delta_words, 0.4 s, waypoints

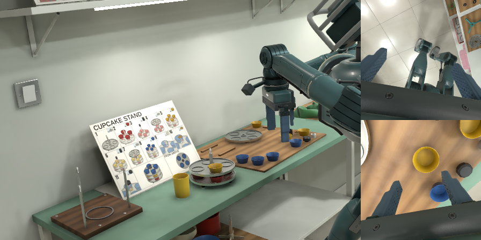R 400 595 1997, 1 100 -1, 100 -1 4, 68. L 231 387 1231, 0 100 0, -12 0 99, 110. Base. Camera 689, -3 26 97, 99 10 0

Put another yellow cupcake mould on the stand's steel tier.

R right 14 down 20 away 20 tipaway 0 L right 0 B500500500
